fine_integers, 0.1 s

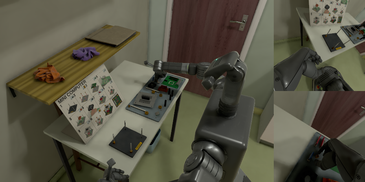R 544 -573 26, 16 0 -99, 1 -100 0, 10, tips 15 29 124, 15 64 125, 7 43 74, -10 40 66, -22 39 59. L 332 254 96, -42 -66 -63, -90 23 37, 20, tips 15 -29 124, 21 -64 125, 4 -64 125, -12 -65 122, -27 -67 109. Base. Camera 43 653 990, 37 -67 -64, -87 -49 0
54438,-57260,2572,31308,118,2458,1035,1513,2851,12444,1517,6428,12509,653,4344,7392,-999,4003,6612,-2170,3913,5937,33220,25438,9551,15373,-16574,2683,1962,1528,-2931,12426,2092,-6399,12511,414,-6386,12545,-1239,-6479,12167,-2742,-6688,10906,0,0,0

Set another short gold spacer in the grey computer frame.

54458,-57296,1999,31300,116,2471,1000,1499,2899,12443,1504,6409,12503,647,4360,7401,-1003,3999,6569,-2151,3923,5940,33201,25450,9558,15363,-16564,2689,1953,1525,-2948,12426,2091,-6367,12561,413,-6379,12548,-1243,-6534,12172,-2734,-6672,10904,5,-8,1
